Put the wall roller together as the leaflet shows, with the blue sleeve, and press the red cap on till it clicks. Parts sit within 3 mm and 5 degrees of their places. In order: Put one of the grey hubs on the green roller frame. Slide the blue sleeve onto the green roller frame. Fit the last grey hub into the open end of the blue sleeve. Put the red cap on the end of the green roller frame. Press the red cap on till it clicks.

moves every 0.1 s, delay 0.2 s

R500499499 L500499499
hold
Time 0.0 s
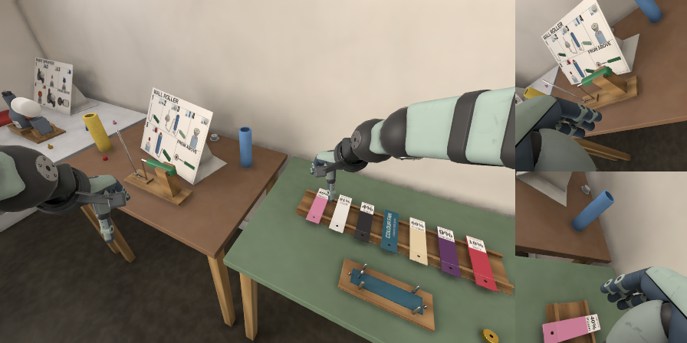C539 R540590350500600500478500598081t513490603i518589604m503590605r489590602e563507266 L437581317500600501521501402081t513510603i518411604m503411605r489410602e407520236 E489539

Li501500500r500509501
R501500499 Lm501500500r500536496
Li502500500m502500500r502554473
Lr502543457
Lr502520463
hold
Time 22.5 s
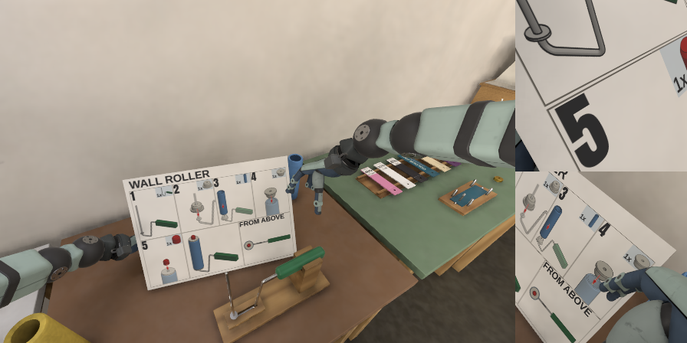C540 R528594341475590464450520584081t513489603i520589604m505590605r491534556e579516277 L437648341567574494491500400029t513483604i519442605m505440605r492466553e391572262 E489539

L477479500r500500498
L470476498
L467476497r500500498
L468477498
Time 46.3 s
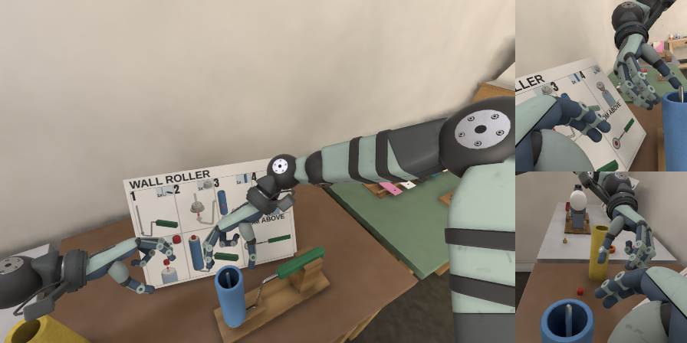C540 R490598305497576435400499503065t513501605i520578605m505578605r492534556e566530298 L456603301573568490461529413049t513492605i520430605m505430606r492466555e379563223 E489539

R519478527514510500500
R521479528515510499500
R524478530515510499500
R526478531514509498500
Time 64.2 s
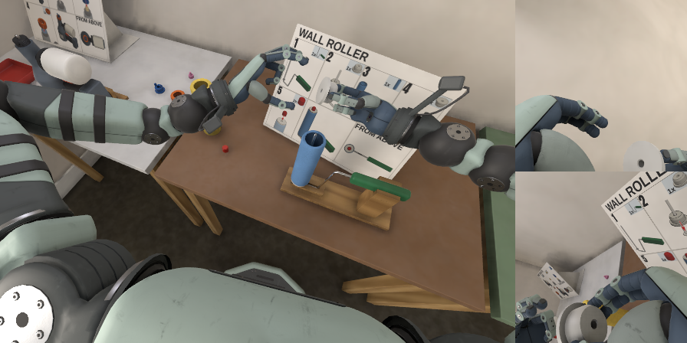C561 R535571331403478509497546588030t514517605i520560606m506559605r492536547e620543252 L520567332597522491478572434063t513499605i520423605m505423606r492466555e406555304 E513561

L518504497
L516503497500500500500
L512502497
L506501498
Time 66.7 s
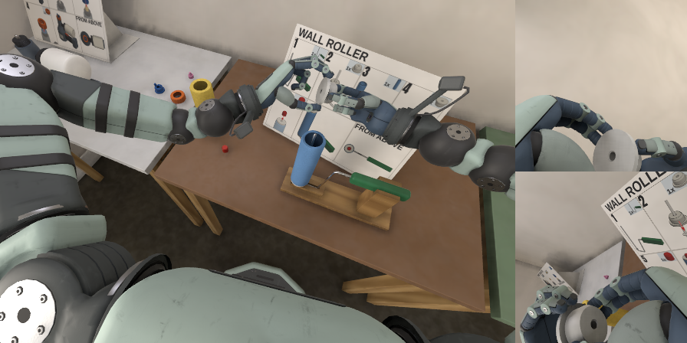C561 R535571331403478509497546588030t513517605i520560606m506559605r492536547e620543252 L531569332597522490477572435043t513490605i520435605m505435605r492466555e418555312 E513561

Lt500488499i499506500m500507499r500500498
Lr500500498
Lr500500498
hold
Rt500508499i500496499m500496499 Lm500506499r500500498
Rt500499500i500499500m500499500
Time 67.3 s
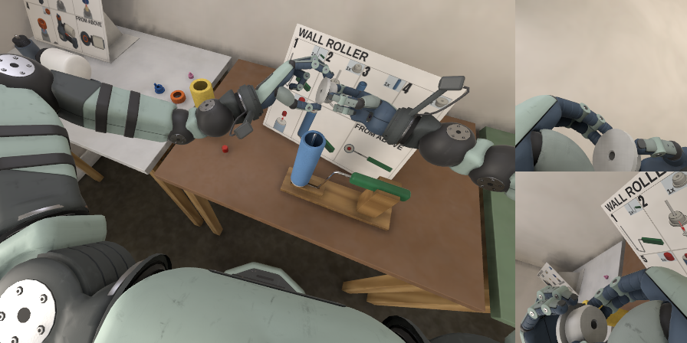C561 R535571331403478509497547588030t513517605i520560606m506559605r492536547e620543252 L531569332597522490477572435042t513490604i520435606m505435605r492466550e418555312 E513561

Ri500501500m500501500
Lr500499499
Rt500500499i500501500m500501500
Rt500499500i500501500m500501500
Rt500495500i500505500m500505500 Lr500499499
Rt500494500i499508499m500509499r500499504
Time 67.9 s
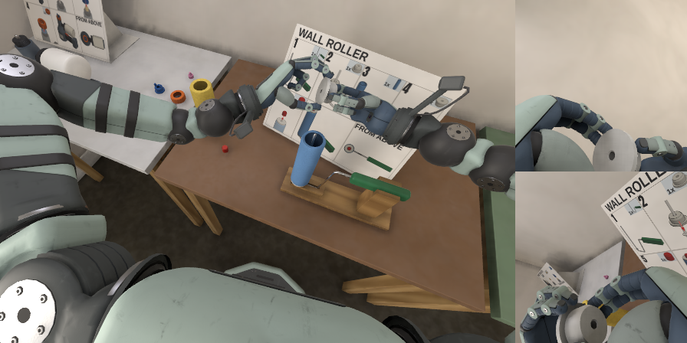C561 R535571331403478509497547588034t513515605i520561606m506561606r492536547e620543252 L531569332597522490477572435042t513489604i520435606m505435605r492466548e418555312 E513561

Rt500496500i500506499m500507499
Rt500499500m500503500r500499505
Rr500499504
Rr500499504
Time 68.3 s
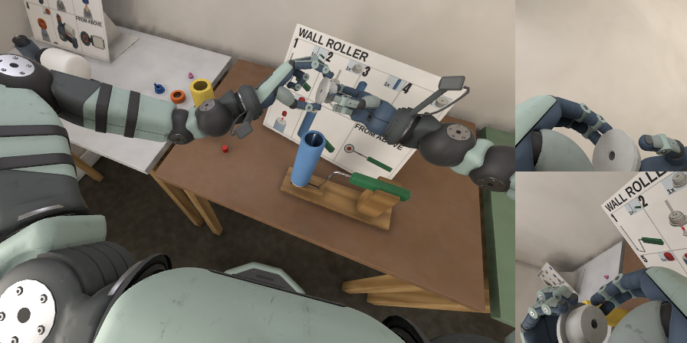C561 R535571331403478508497546589046t513510604i520568605m506568605r492535550e620543252 L531569332597522490477572435042t513489604i520435606m505435605r492465547e418555312 E513561

R500500499
R501500499
R503500499 L494498499
R505500498 L484496500
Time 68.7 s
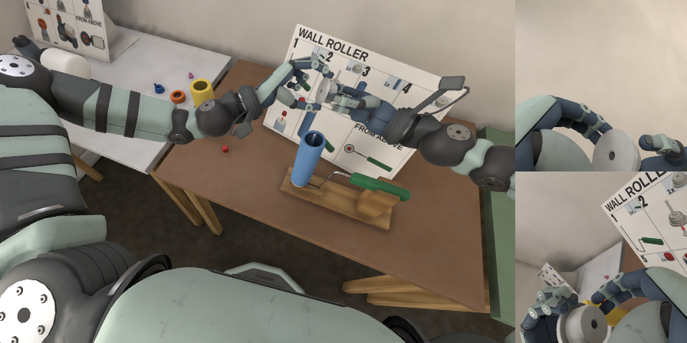C561 R535571331403478508497546589046t513510605i520569605m506569606r492534555e620543252 L531569332597522490477572435042t513489604i520435606m505435605r492465547e418555312 E513561

R508501497 L479494501501501504500
R512503497 L483494500502501510500
R515504497500500499500 L489494498503502514500
R516503496500501498500 L493494497503502517500
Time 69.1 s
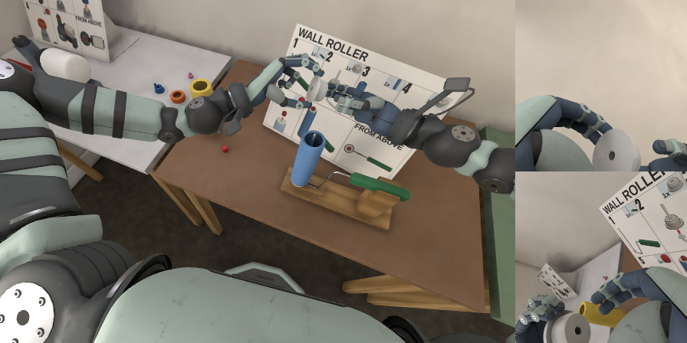C561 R538571330403478509497546589046t513510605i520569605m506569606r492534555e621544250 L525568332596525490475572435042t513489604i520435606m505435605r492465547e412553308 E513561

R514503495499502498500 L496495496504502518500
R511503495499502498500 L499495495504502517500
R510504495499502497500 L501496495503502517500e503476488
R509504495500502497500 L503497495503501517500e507475490
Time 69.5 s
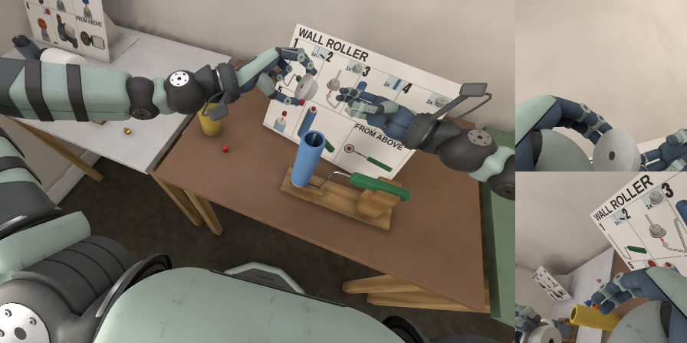C561 R544573329402480510500547588046t513510605i520569605m506569606r492534555e624545245 L522566331587547489456566439042t513489604i520435606m505435605r492465547e407542299 E513561

R509504494500502498500 L505496494504501517500e512472490
R508504494499501498500 L507496493504502517500
R508504494499502497500 L508498493504502518500
R508504494499502497500 L509499493504502517500
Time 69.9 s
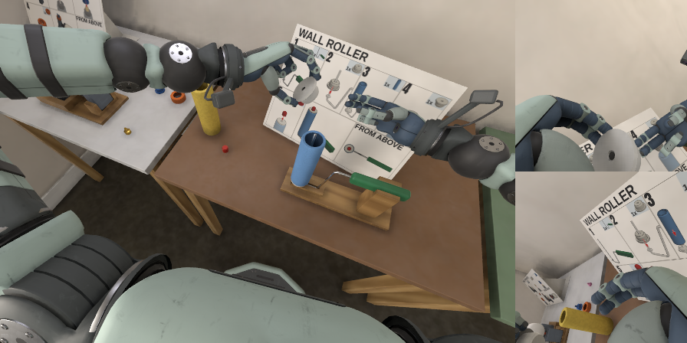C561 R549575328402484514504548588046t513510605i520569605m506569606r492534555e625546240 L523566329572569490439556443042t513489604i520435606m505435605r492465547e410531294 E513561

R507504494500502498500 L509499493503501517500
R507505494500502497500 L509500493503501517500
R507504494499502497500 L510501493504502517500
R507504494499501497500 L510502493504502517500
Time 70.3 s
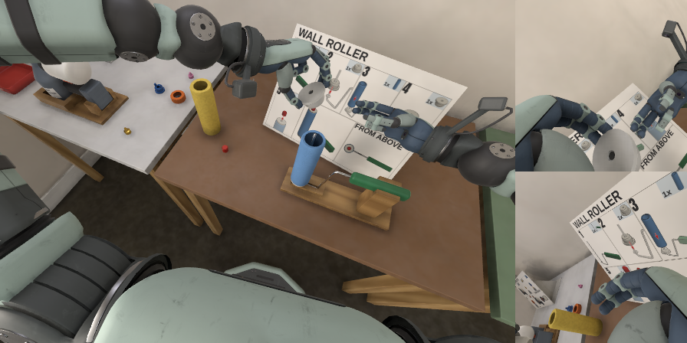C561 R553578326402488517509548587046t513510605i520569605m506569606r492534555e627548236 L526566327551586492425540447042t513489604i520435606m505435605r492465547e420518290 E513561

R507505494499501498500 L509503493503502517500
R507506493499502498500 L508504494503502517500
R507505493500502497500 L506505494503501516500
R507505493500501497500 L505506495503501516500
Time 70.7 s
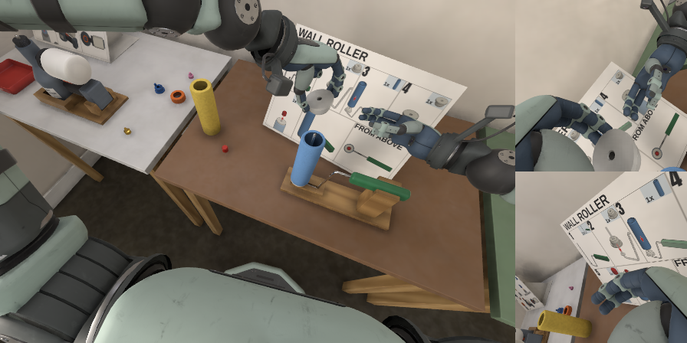C561 R556580324402492519513549586046t513510605i520569605m506569606r492534555e627550231 L530568324526596496415521451042t513489604i520435606m505435605r492465547e433508285 E513561

R506505494499501498500 L503507496503501513500
R504503495 L501508498502501508500
R501502497500501499500 L499506499501501505500
L498503500
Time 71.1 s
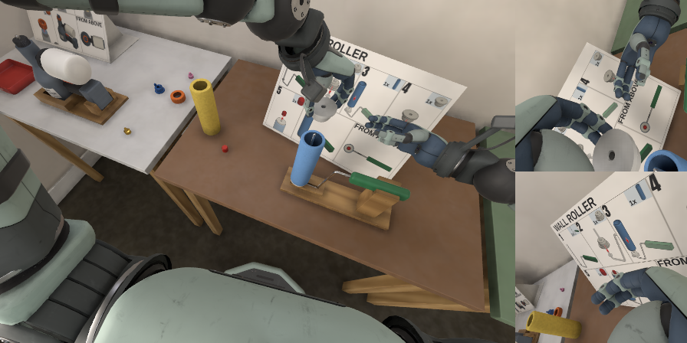C561 R560583321402496522517549585046t513510605i520569605m506569606r492534555e628553226 L532571322503600499412502453042t513489604i520435606m505435605r492465547e446503281 E513561

hold
hold
hold
L499505498500500499500
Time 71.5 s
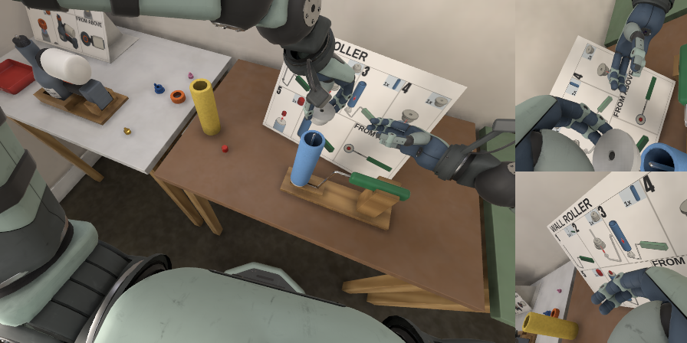C561 R560584321403496523518549585046t513510605i520569605m506569606r492534555e629554225 L532573323498600500411498454042t513489604i520435606m505435605r492465547e449503281 E513561

L499511497
R499499499 L499514497500500499500
L499514498500500498500
L499513498
